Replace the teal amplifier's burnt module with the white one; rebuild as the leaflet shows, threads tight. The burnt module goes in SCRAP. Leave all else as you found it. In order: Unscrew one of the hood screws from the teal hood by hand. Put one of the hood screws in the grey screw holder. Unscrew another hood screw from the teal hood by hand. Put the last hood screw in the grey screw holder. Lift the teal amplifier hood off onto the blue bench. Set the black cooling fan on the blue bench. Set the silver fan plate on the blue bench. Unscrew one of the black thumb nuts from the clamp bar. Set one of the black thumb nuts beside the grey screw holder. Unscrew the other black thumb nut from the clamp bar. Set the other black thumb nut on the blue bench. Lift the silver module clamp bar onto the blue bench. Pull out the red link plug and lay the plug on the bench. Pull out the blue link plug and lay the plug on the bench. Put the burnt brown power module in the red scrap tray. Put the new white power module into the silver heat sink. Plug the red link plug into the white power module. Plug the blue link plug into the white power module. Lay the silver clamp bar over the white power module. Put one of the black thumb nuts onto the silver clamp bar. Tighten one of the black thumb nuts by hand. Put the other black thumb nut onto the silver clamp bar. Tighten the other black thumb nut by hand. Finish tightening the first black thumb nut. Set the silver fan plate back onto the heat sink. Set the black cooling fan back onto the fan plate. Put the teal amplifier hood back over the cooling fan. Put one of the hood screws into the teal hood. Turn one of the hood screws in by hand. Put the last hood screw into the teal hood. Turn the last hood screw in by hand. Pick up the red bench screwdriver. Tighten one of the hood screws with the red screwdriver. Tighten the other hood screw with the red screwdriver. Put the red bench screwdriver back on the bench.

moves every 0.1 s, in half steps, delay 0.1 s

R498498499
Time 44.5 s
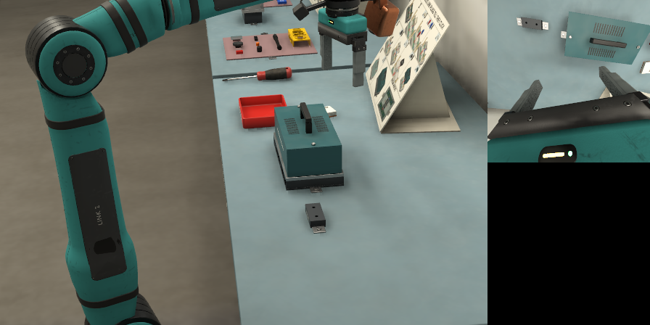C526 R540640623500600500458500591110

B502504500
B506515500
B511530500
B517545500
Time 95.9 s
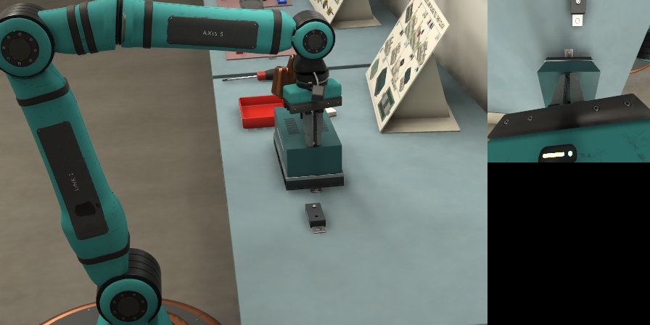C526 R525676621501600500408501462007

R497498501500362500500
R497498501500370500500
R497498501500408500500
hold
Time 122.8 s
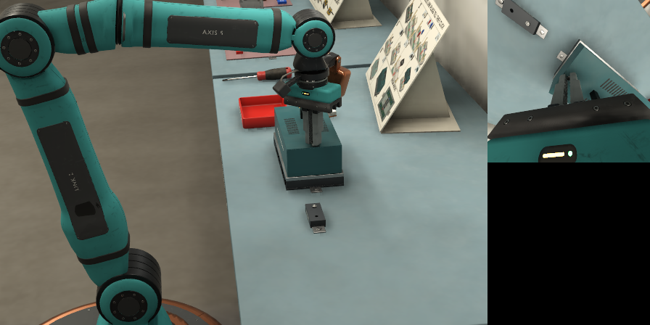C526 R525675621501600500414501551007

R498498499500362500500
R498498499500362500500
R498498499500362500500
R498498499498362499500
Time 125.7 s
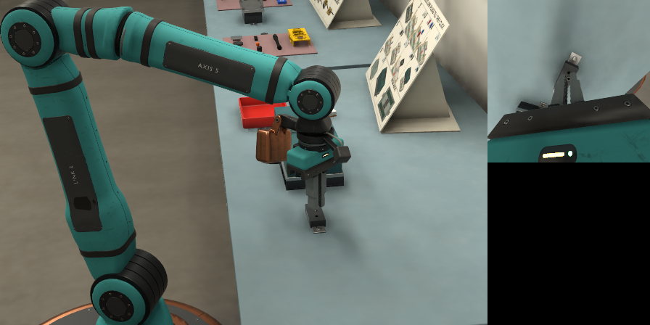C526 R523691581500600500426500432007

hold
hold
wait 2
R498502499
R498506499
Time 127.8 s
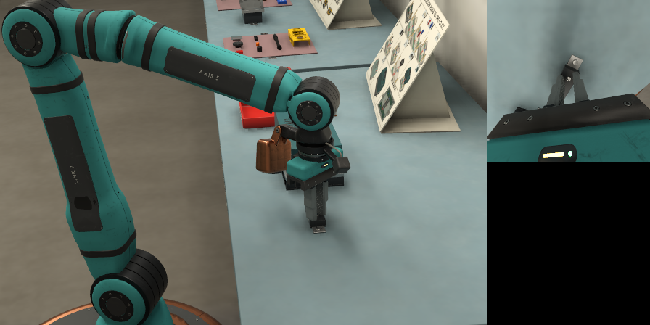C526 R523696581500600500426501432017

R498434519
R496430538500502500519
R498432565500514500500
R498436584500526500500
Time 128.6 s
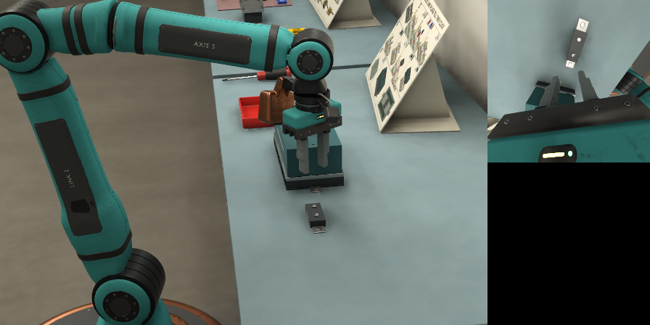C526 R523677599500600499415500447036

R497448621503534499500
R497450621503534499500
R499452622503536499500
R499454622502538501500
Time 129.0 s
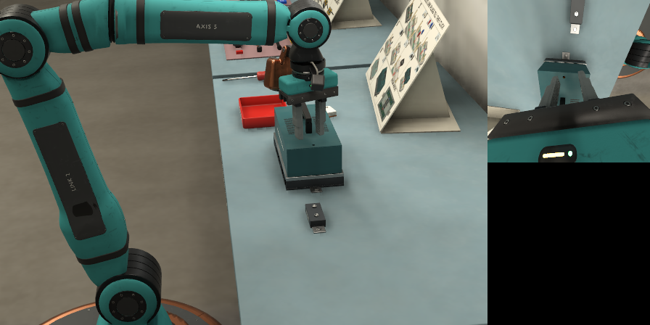C526 R523668620500600499406500466036

R499460617503538499500
R498470608502536501500
R499490582503524499500
R498504554
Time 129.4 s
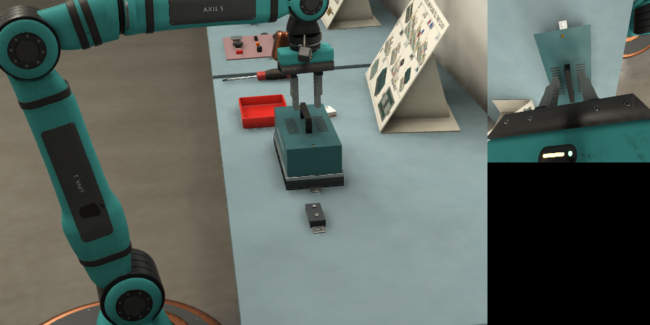C526 R523661640500600499401500488036

R498512530503504499500
R498508514
hold
R499500502
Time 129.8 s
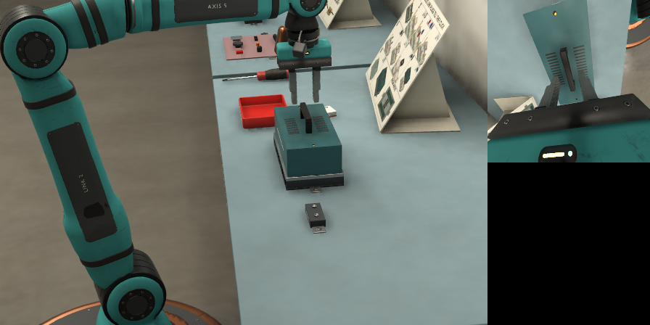C526 R523663648501600500400501493036

hold
hold
R498518499
R498536499
R498546499
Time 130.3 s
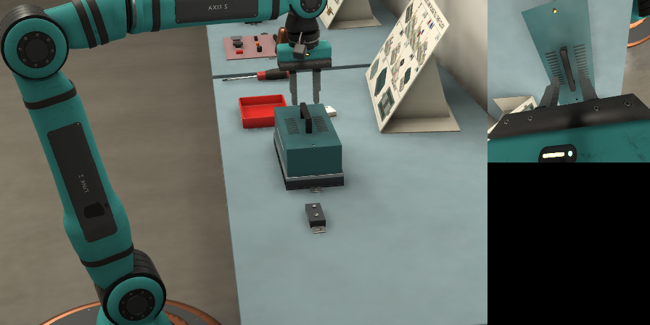C526 R523664648501600500400501493036

R498540499
R498526499
R498516499
R500508500
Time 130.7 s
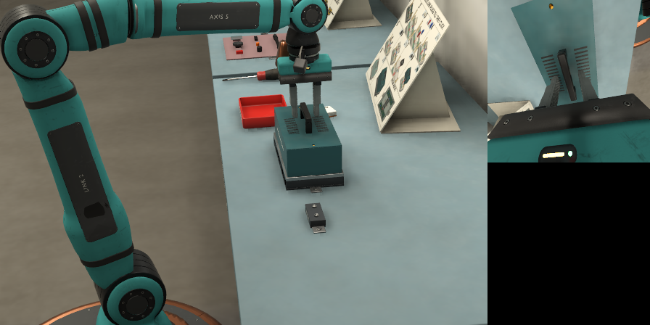C526 R523671648501600500400501493036

hold
hold
hold
R498496499500500500464
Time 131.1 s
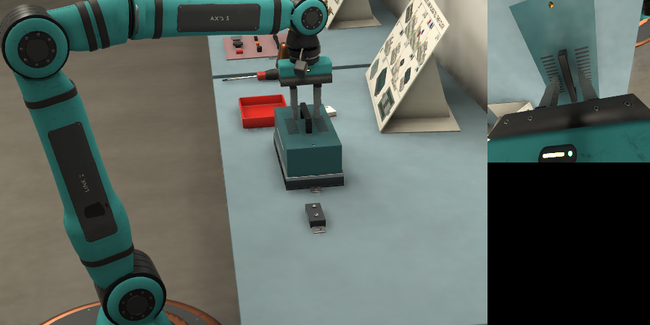C526 R523672648501600500400501493036

hold
hold
R498498499
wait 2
R498476499
R498454499
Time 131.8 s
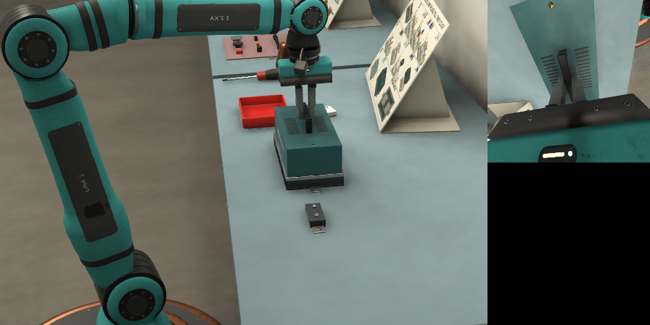C526 R523672648501600500400501493013

R498428499
R496416498
R498410499
R503414497
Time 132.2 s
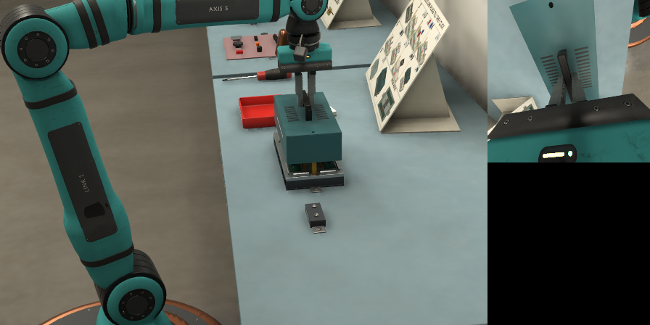C526 R523663648500600500400500493013

R528436491
R556464481
R587496471
R605514465
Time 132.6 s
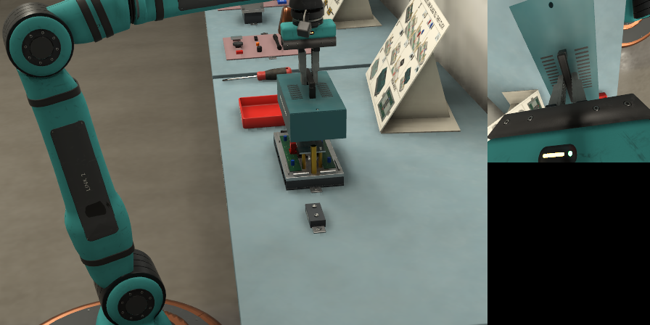C526 R527651647500600500400500493013

R611528462
R611534462
R603538465
R590542470
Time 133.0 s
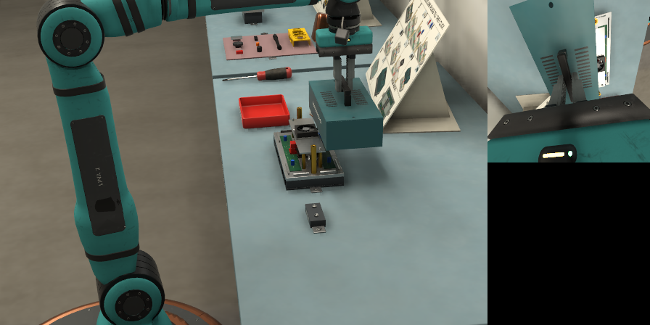C526 R546655641500600500400500493013

R564552478
R541562485
R518572493
R505574498
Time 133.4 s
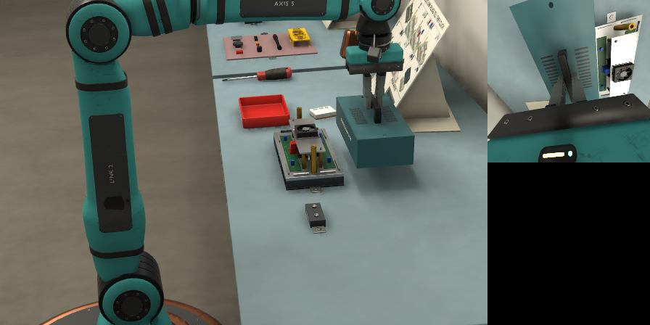C526 R559665636500600500400500493013

R498566499
R497550501
R497530501
R497514501
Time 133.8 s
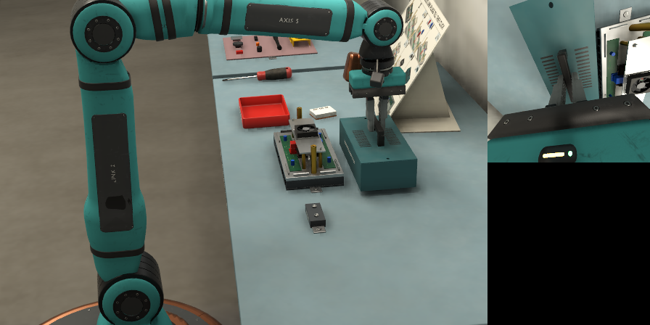C526 R560677636501600500400501493013

hold
R498500499500500500523
hold
hold
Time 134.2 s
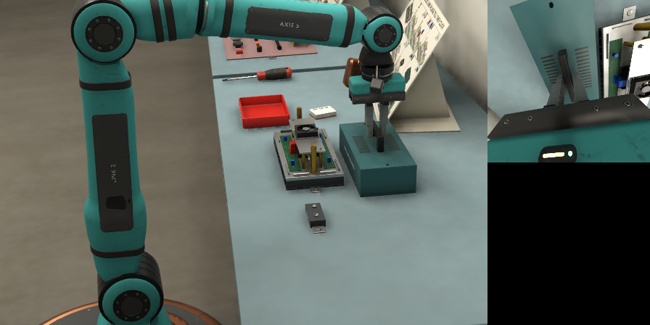C526 R560679636500600500400500493028

hold
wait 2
R497476501
R496454500
R481436505
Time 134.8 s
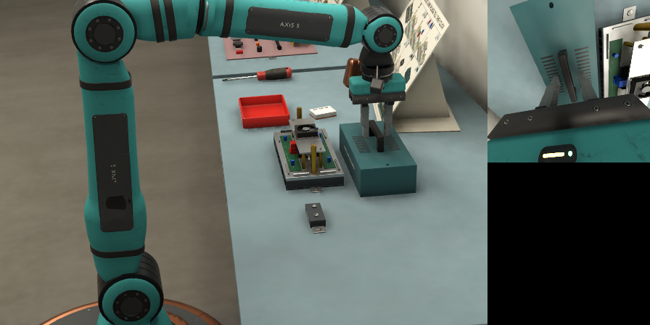C526 R560679636500600500400500493036

R463438510500500500525
R432456520
R406474529
R385492537
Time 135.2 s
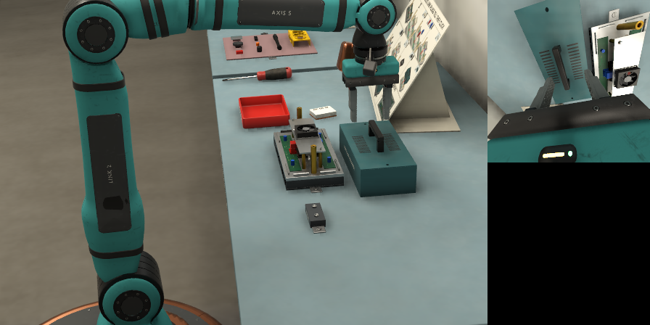C526 R555669637500600500400500493061

R377502540
R380508539
R391514535
R417518525
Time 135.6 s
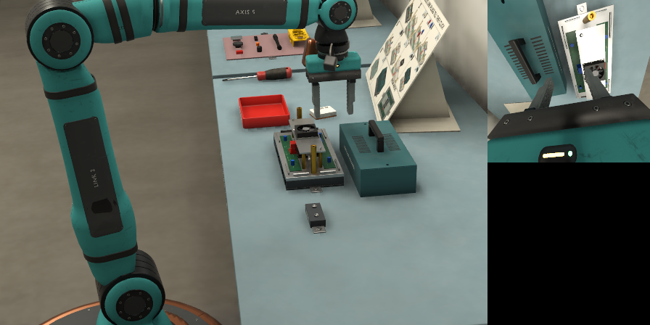C526 R535669644501600500400501493061

R444520517
R470516509
R483510503
hold
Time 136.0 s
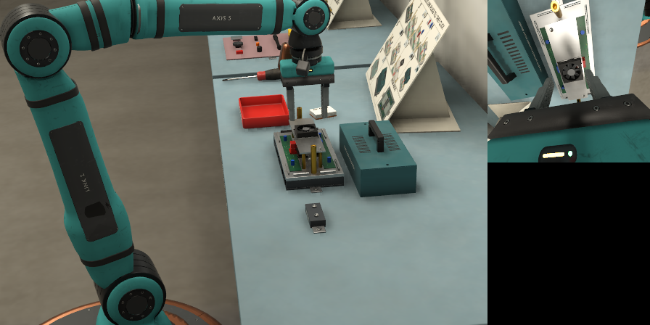C526 R524673648501600500400500493061

R496500500
hold
hold
R498514499
R498530499
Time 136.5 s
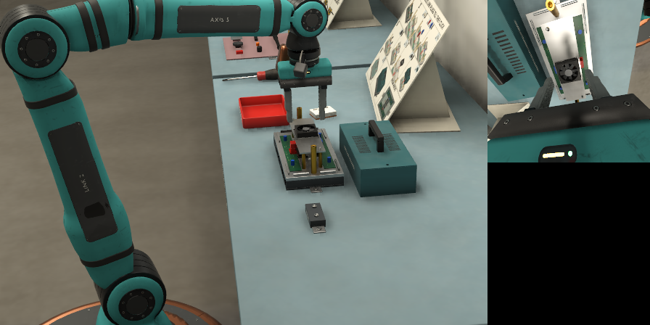C526 R523673648500600500400500493061

R498538499
R498534499
R498522499
R498514499
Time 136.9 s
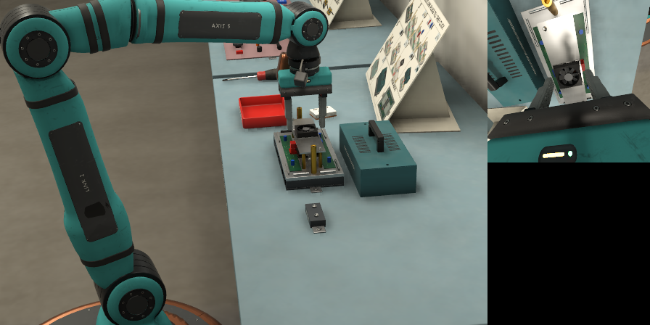C526 R523679648500600500400500493061

hold
hold
hold
R498498499500500500460
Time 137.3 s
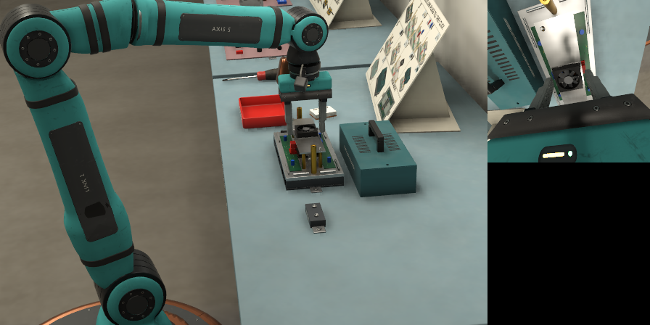C526 R523681648500600500400500493061

R498498499500500500460
R498498499500500500460
R498498499500500500490
R498498499500500500490
R500498500500500500490
hold
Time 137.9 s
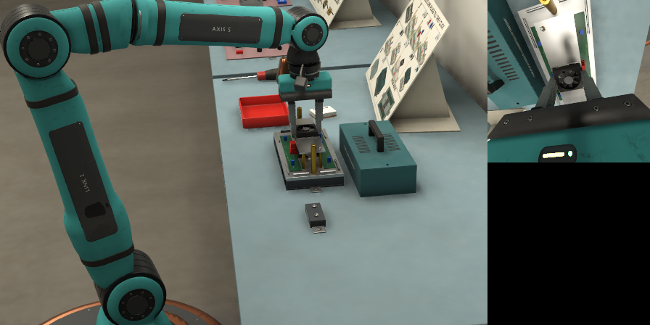C526 R523681648500600500400500493045

hold
R498498499
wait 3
R497476501
R492458508
R483448529
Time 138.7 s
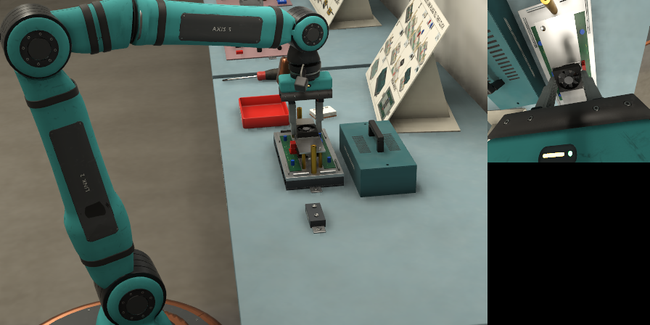C526 R523680648500600500400500493045

R469460556
R457476584
R447490601
R440500611
